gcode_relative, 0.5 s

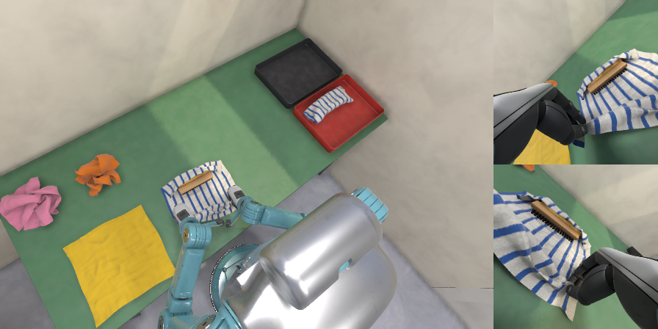R 356 -76 815, 0 0 -100, 95 -31 0, 1, tips 16 41 122, 21 56 124, 4 57 124. L 391 124 907, 0 0 -100, -100 0 0, 0, tips 15 -32 123, 21 -44 123, 4 -44 124. Base. Camera 163 191 1939, 23 -34 -91, -62 -77 13

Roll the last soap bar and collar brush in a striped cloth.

T1 G91 G1 X4.1 Y-6.7 Z24.4 A-0.1 B0.3 C5.6 S0.0
T1 M100 (thumb) 0.1 1.1 -0.8
T1 M100 (index) 0.0 -1.2 -0.8
T1 M100 (middle) 0.0 -2.5 0.0
T2 G91 G1 X0.0 Y0.0 Z0.0 A0.0 B0.0 C0.0 S0.3
